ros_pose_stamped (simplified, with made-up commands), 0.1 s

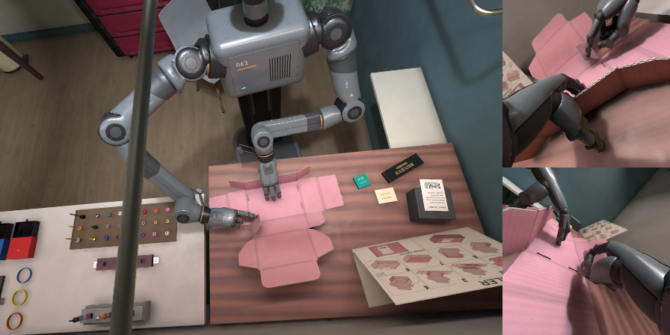R 498 -203 822, 18 44 -88, 32 82 47, 0, tips 35 77 95, 29 109 121, 6 40 65, -13 37 60. L 384 -72 816, 5 0 -100, -100 1 -5, 96, tips 17 13 122, 29 -106 123, 6 -108 125, -18 -107 121. Base. Camera 692 -101 1858, -35 -2 -94, 22 97 -10
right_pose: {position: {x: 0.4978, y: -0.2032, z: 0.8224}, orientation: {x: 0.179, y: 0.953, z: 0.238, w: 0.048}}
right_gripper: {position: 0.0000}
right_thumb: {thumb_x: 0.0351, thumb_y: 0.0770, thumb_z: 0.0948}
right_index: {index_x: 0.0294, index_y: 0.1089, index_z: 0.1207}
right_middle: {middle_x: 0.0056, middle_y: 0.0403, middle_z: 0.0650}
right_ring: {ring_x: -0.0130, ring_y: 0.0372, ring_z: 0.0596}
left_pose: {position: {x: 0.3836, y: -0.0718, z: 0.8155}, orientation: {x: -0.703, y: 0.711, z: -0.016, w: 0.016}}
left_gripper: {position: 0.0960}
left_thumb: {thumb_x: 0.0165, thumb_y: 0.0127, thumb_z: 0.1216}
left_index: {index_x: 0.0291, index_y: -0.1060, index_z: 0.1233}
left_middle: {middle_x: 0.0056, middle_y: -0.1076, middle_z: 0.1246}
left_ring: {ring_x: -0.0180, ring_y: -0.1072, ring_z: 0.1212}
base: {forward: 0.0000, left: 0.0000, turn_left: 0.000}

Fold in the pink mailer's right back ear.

right_pose: {position: {x: 0.5043, y: -0.2349, z: 0.8241}, orientation: {x: 0.105, y: 0.968, z: 0.225, w: 0.022}}
right_thumb: {thumb_x: 0.0350, thumb_y: 0.0771, thumb_z: 0.0947}
right_index: {index_x: 0.0297, index_y: 0.1094, index_z: 0.1202}
right_middle: {middle_x: 0.0056, middle_y: 0.0403, middle_z: 0.0652}
right_ring: {ring_x: -0.0129, ring_y: 0.0372, ring_z: 0.0595}
left_pose: {position: {x: 0.3800, y: -0.0697, z: 0.7965}, orientation: {x: -0.701, y: 0.713, z: 0.015, w: -0.013}}
left_gripper: {position: 0.0881}
left_thumb: {thumb_x: 0.0165, thumb_y: 0.0126, thumb_z: 0.1216}
left_index: {index_x: 0.0289, index_y: -0.1070, index_z: 0.1232}
left_middle: {middle_x: 0.0056, middle_y: -0.0895, middle_z: 0.1286}
left_ring: {ring_x: -0.0179, ring_y: -0.1064, ring_z: 0.1210}
base: {forward: -0.0002, left: 0.0000, turn_left: 0.000}
